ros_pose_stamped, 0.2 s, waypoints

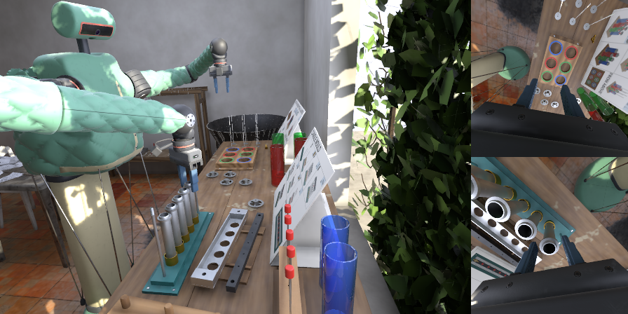R 560 -241 154, 0 0 -100, -86 50 0, 48. L 465 433 372, 0 0 -100, 99 17 0, 46. Camera 946 -962 510, -28 90 -32, 96 27 -7
right_pose: {position: {x: 0.5604, y: -0.2405, z: 0.1542}, orientation: {x: 0.498, y: -0.867, z: 0.001, w: 0.002}}
right_gripper: {position: 0.0480}
left_pose: {position: {x: 0.4646, y: 0.4334, z: 0.3724}, orientation: {x: -0.643, y: -0.766, z: 0.002, w: 0.001}}
left_gripper: {position: 0.0465}

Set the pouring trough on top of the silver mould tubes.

right_pose: {position: {x: 0.5610, y: -0.2411, z: 0.1686}, orientation: {x: 0.500, y: -0.866, z: 0.001, w: 0.002}}
left_pose: {position: {x: 0.4647, y: 0.4333, z: 0.3723}, orientation: {x: -0.643, y: -0.766, z: 0.002, w: 0.001}}
